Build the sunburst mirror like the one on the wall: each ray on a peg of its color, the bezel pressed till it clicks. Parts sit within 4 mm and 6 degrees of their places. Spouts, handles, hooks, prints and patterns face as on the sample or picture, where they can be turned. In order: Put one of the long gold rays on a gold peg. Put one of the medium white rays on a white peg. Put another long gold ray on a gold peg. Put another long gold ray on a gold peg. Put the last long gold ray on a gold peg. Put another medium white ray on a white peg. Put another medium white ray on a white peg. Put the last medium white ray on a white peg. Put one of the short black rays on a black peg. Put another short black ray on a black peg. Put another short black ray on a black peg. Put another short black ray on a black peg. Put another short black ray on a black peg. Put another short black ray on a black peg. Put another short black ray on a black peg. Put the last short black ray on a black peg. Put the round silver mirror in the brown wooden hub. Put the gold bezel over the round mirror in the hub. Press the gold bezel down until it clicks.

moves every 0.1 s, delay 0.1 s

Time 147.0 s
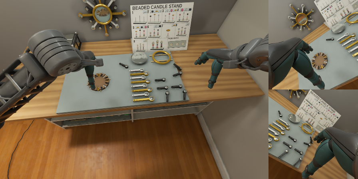C557 R567589327500600500488500599096t515488623i521606624m504606625r487607622e637574249 L458592326500600500513500401096t515512623i521394624m504394625r487393622e390581257 E494558

hold
B500500503
B501500509
B502500519
B503500529
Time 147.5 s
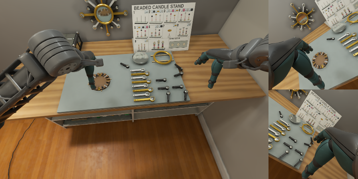C557 R566589327500600500487500599096t515488623i521606624m504606625r487607622e637573249 L457592326501600500514500401096t515512623i521394624m504394625r487393622e390581257 E494558

B504500540
B506500549
B507499557
B508499564
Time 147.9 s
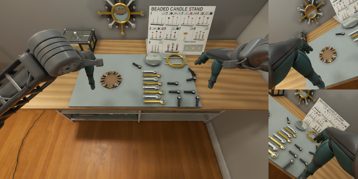C558 R565590325500600500487500599096t515488623i521606624m504606625r487607622e636574245 L455593324500600500514500401096t515512623i521394624m504394625r487393622e389581257 E494558

B508499571
B509498576
B509497581
B510497584
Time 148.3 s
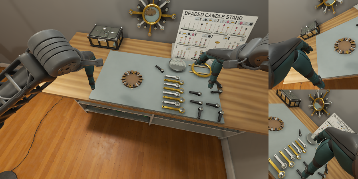C558 R568590325500600500486500599096t515488623i521606624m504606625r487607622e640575244 L458593322500600500515500401096t515512623i521394624m504394625r487393622e394582255 E494558

B510497587
B510496587
B509495587
B508494585
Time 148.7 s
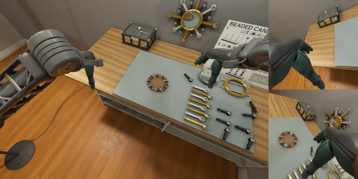C558 R565586326500600500485500599096t515488623i521606624m504606625r487607622e638571246 L455589323501600500516500401096t515512623i521394624m504394625r487393622e391578255 E494558

B508494583
B508494579
B507494574
B505495567
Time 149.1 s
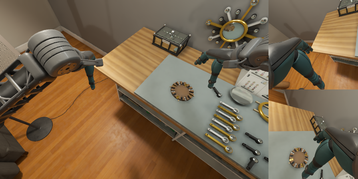C558 R568591326500600500487500599096t515488623i521606624m504606625r487607622e640575246 L458593324501600500514500401096t515512623i521394624m504394625r487393622e393583257 E494558

B505495560
B504495552
B503496544
B502497534
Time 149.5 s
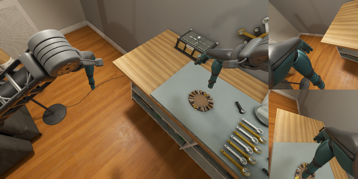C557 R570588327500600500489500599096t515488623i521606624m504606625r487607622e639573247 L460591327501600500513500401096t515512623i521394624m504394625r487393622e393580260 E494558

B501498524
B501499514
hold
hold
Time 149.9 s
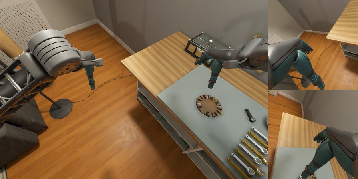C558 R568590325500600500490500599096t515488623i521606624m504606625r487607622e636574246 L458593327501600500511500401096t515512623i521394624m504394625r487393622e389582259 E494558

hold
hold
hold
hold
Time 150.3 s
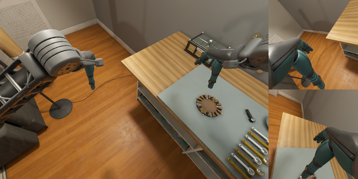C558 R568590325500600500490500600096t515488623i521606624m504606625r487607622e636574246 L458593327500600500511500401096t515512623i521394624m504394625r487393622e389581259 E494558

R500498500 L500498500
R500493500e500493500 L500493500e500493500
R500487500e500486500 L500487500e500486500
R500481500e500480500 L500481500e500481500
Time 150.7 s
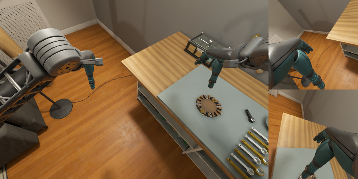C558 R568588325500600500490500600096t515488623i521606624m504606625r487607622e636574246 L458591327500600500511500401096t515512623i521394624m504394625r487393622e389581260 E494558

R500477500e499480501 L500477500e501479501
R500473500e499478502 L500473500e501476501
R500474501e499477501 L500474500e501475501
R500475500e500476500 L500475500e500476500
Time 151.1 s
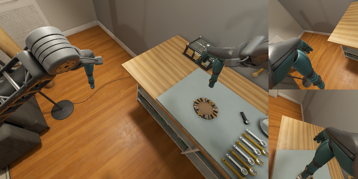C558 R566589328500600500489500599096t515488623i521606624m504606625r487607622e635577250 L457592328500600500512500401096t515512623i521394624m504394625r487393622e389583260 E494558

R500476500e500476500 L500477500e500476500
R500477500e500476500 L500477500e500477500
R500477500e500477500 L500478500e500477500
R500477500e500477500 L500477500e500477500
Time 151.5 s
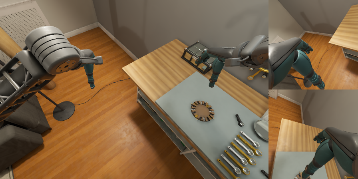C558 R570589326500600500489500599096t515488623i521606624m504606625r487607622e638577249 L461592327500600500512500401096t515512623i521394624m504394625r487393622e392583260 E494558

R500477500e500477500 L500477500e500477500
R500479500e500477499 L500478500e500478500
R500478500e500477500 L500477500e500477500
R500478500e500477500 L500478500e500477500
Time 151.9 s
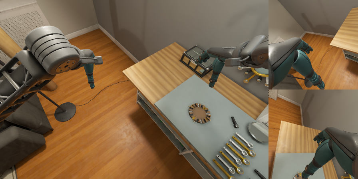C558 R567587326500600500489500599096t515488623i521606624m504606625r487607622e636574248 L458590326500600500512500401096t515512623i521394624m504394625r487393622e390581259 E494558

R500478500e500478500 L500478500e500478500
R500479500e500478500 L500479500e500479500
R500479500e500479500 L500479500e500479500
R500479500e500479500 L500480500e500479500
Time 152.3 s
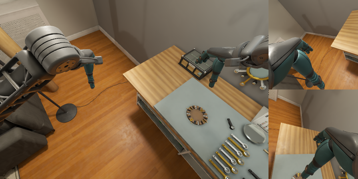C558 R569580326500600500490500600096t515488623i521606624m504606625r487607622e637568248 L460583328500600500511500401096t515512623i521394624m504394625r487393622e391574261 E494558

R500479500e500480500 L500480500e500479500
R500482500e500480499 L500482500e500481499
R500487500e501481497 L500486500e499483498
R500493500e501488498 L500493500e498489498
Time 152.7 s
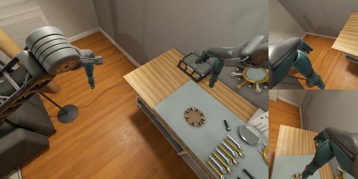C558 R569587325500600500488500599096t515488623i521606624m504606625r487607622e638574248 L459590325500600500513500401096t515512623i521394624m504394625r487393622e391580257 E494558

Le500496500
hold
hold
hold
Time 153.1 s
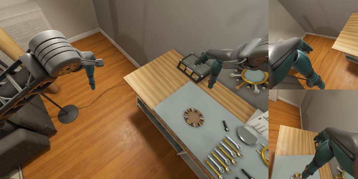C558 R569590325500600500490500599096t515488623i521606624m504606625r487607622e637575246 L460593327500600500511500401096t515512623i521394624m504394625r487393622e390582259 E494558

hold
E497500
E482499
E454497
E419495
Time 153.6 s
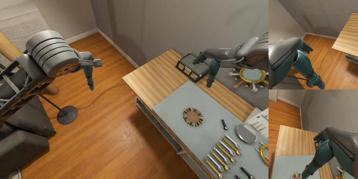C557 R568590326500600500489500599096t515488623i521606624m504606625r487607622e637575248 L458593326500600500513500401096t515512623i521394624m504394625r487393622e390582257 E492558

E386492
E362491
E351490
E354491
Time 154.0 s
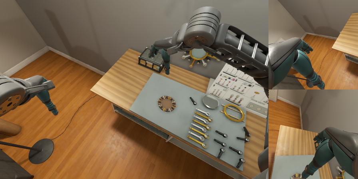C555 R525588348500600500451500587096t515488623i521606624m504606625r487607622e618573303 L424591306500600500550500413096t515512623i521394624m504394625r487393622e387580216 E466556

E371492
E400494
E437496
hold
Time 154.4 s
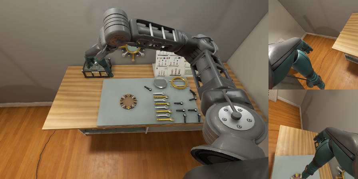C554 R464591340500600500412500548096t515488623i521606624m504606625r487607622e567576351 L401594250500600500588500453096t515512623i521394624m504394625r487393622e417583155 E436554

hold
hold
hold
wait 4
R500501497498500500500
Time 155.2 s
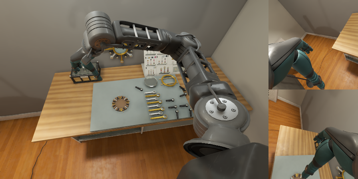C554 R451591335500600500408500538096t515488623i521606624m504606625r487607622e553576358 L398594240500600500593500463096t515512623i521394624m504394625r487393622e424583147 E432554

R499502494496500501500
R498504490494501501500
R497505487491501501500
R497506483488501501500e497507499
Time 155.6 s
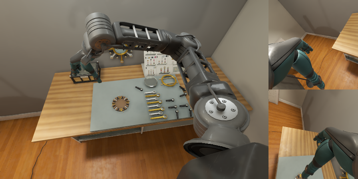C554 R451592332499600494408501539096t515488623i521606624m504606625r487607622e553576358 L398594240500600500593500463096t515512623i521394624m504394625r487393622e424583147 E432554

R497506480486502502500e499509499
R497506476484502501500e497510499
R497506473482503501500e498509499
R497505471479504501500e498511498
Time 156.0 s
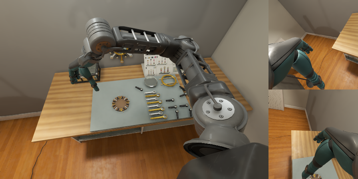C554 R449594323497596474409508540096t515488623i521606624m504606625r487607622e552579358 L398594240500600500593500463096t515512623i521394624m504394625r487393622e424583147 E432554

R498504469476505500500e500513498 L500499500
R498502468474505499500e500512498
R499500467472506498500e502515498
R500497467469507497500e503517497
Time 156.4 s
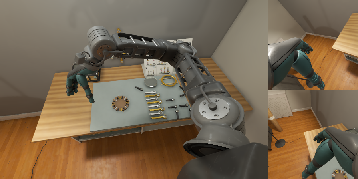C554 R448595309494582444412522542096t515488623i521606624m504606625r487607622e552584357 L398594240500600500593500463096t515512623i521394624m504394625r487393622e424583147 E432554

R501495468467509495500e504519496
R502492470465509494500e505518495
R503489473464510492500e508518495
R503486478462511490500e509519494
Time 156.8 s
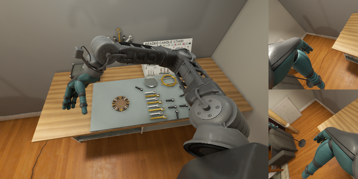C554 R448591295489549413419546536096t515488623i521606624m504606625r487607622e553591355 L398594240500600501593500463096t515512623i521394624m504394625r487393622e424583147 E432554

R502483483461511488500e509520493
R502482488460511487500e512520492
R502481494459512485500e514520491
R502480501456512483500e516520490
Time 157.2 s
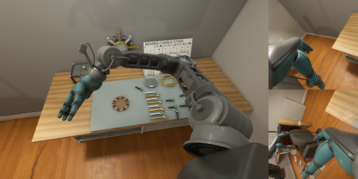C554 R449582288478499402433573514096t515488623i521606624m504606625r487607622e557599353 L398594240500600501593500463096t515512623i521394624m504394625r487393622e424583147 E432554

R499475507450512481500e516524487
R494466515439513480500e514532482
R488459528427513480500
R486463543420512480500
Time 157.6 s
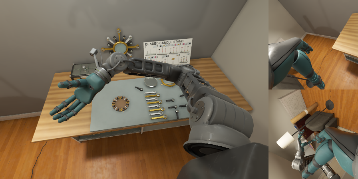C554 R447568294455442433453580463096t515488623i521606624m504606625r487607622e563609348 L398594240500600501593500463096t515512623i521394624m504394625r487393622e424583147 E432554

R487475556418509481500
R490493566417506482500
R493514570417503484500
R498534569417501486500
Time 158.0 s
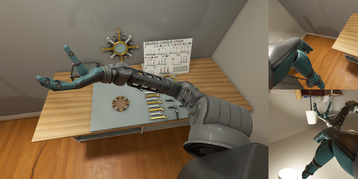C555 R445564323432430524458510410096t515488623i521606624m504606625r487607622e570630336 L401597242500600500593500462096t515512623i521394624m504394625r487393622e427586149 E432554

R503552563418500488500
R507566553419500490500e507532446
R511577540421501493500e507527445
R516583528424503495500e508522446
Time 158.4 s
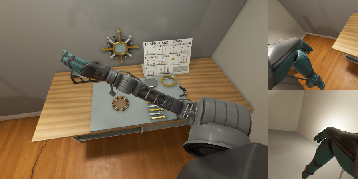C555 R447589349426501568452428450096t515488623i521606624m504606625r487607622e573644317 L401597242500600500593500462096t515512623i521394624m504394625r487393622e427586149 E432554

R522584519429506495500e510516449
R531582516438510494500e512510453
R543578517449515492500e516505457
R556575521459519488500e520501462
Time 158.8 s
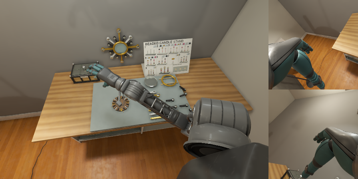C554 R454622354435562543447422533096t515488623i521606624m504606625r487607622e573647295 L398594240500600501593500463096t515512623i521394624m504394625r487393622e424583147 E432554

R568569524468521485500
R576561524475522482500
R580553521479521482500
R580545515482520482500
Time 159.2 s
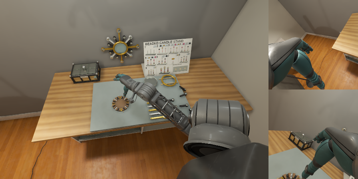C555 R487653364460588525452457576096t515488623i521606624m504606625r487607622e586650282 L401597242500600501593500462096t515512623i521394624m504394625r487393622e427586149 E432554

R577538510485519484500
R571530505487518485500
R564523501488516487500e515491486
R556517499490514489500e514491489
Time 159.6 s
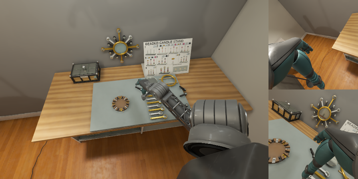C555 R518668366485598512468484593096t515488623i521606624m504606625r487607622e594646274 L401597242500600501593500462096t515512623i521394624m504394625r487393622e427586149 E432554

R548513497492512491500e512492490
R539510496494510492500e508494492
R529507496495508494500
R519503498497505496500
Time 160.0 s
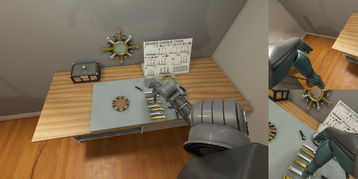C555 R538673364497600502483497598096t515488623i521606624m504606625r487607622e599642269 L401597242500600500593500462096t515512623i521394624m504394625r487393622e427586149 E432554

R510501499498502498500
hold
hold
hold
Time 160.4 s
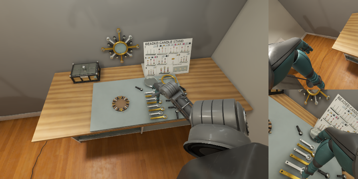C555 R541674364500600500486500599096t515488623i521606624m504606625r487607622e600642268 L401597242500600500593500462096t515512623i521394624m504394625r487393622e427586149 E432554

hold
Ri501500500r500495501
Rm501500500r500472499
Ri502500500m502500500r501440477
Rr502443452
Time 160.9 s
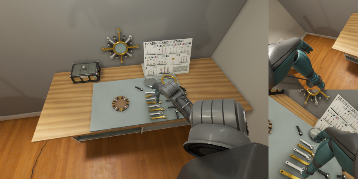C555 R541674364500600500486500599096t515488623i522606624m505606625r486585622e600642268 L401597242500600500593500462096t515512623i521394624m504394625r487393622e427586149 E432554

Rr506470453
Rr502494470
Rr500500490
Rr500500495
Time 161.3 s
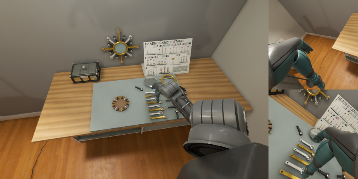C555 R541674364500600500486500599096t515488623i523606624m506606625r490540569e600642268 L401597242500600500593500462096t515512623i521394624m504394625r487393622e427586149 E432554

R500501500t500509501i500488501m500490500
Rt500512501i500485501m500488500e505497503
Rt500514501i501487500m500488500e508495505
Rt500512500i501489500m500488500
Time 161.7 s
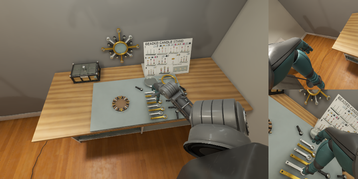C555 R541674364500600500486500599081t515498624i523592625m506596625r490540566e600641269 L401597242500600500593500462096t515512623i521394624m504394625r487393622e427586149 E432554

Rt500512500i500488500m500488500
Rt500512500i500488500m500488500
Rt500511500i500488500m500488500
Rt500510500i500488500m501488500
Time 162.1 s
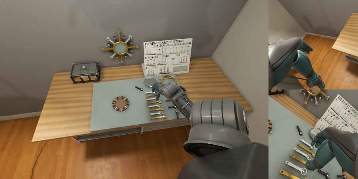C555 R541674364500600500486500599051t515513624i524578625m506581625r490540566e602640270 L401597242500600500593500462096t515512623i521394624m504394625r487393622e427586149 E432554

Rt500509500i500488500m501488500
Rt500509500i500494500m500488500
Rt500510500i500495500m500494500
Rt500503500i500499500
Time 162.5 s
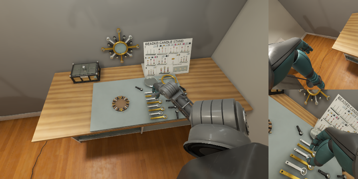C555 R541674364500600500486500599026t515525625i524565626m506565626r490540566e602640270 L401597242500600500593500462096t515512623i521394624m504394625r487393622e427586149 E432554

Rt501510497i499492498m500494498r500500499
Rt500502500i500498500m500498500
Rt501511497i499495498m499495498
Rt499498501i500502501m500501501
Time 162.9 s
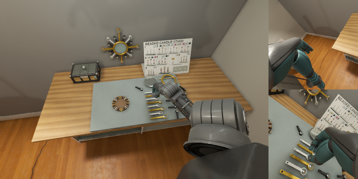C555 R541674364500600500486500599014t516532624i524560625m506562625r490540566e602640270 L401597242500600500593500462096t515512623i521394624m504394625r487393622e427586149 E432554

R500501500t500506498i500497499m500496499
R500502500t499496502i501503501m500502501r500500501e505497503
R500504500e508494505
R500505500i500503501m500503501e510493506
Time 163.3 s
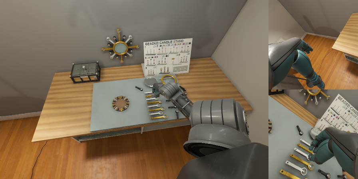C555 R541674364500600500486500599011t515534624i524560625m506560625r490540566e602640270 L401597242500600500593500462096t515512623i521394624m504394625r487393622e427586149 E432554

R499506500e509493506
R500506499e508494506
R500505500e508494505
R500506500e507494506
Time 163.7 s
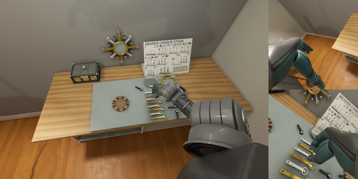C555 R541677364500600500486500599016t515531625i524562625m506562625r490540566e606637272 L401598242500600500593500462096t515512623i521394624m504394625r487393622e427586149 E432554

R499506500e507493506
R499506500e507494506
R500506500e507494507
R500507499e507494507
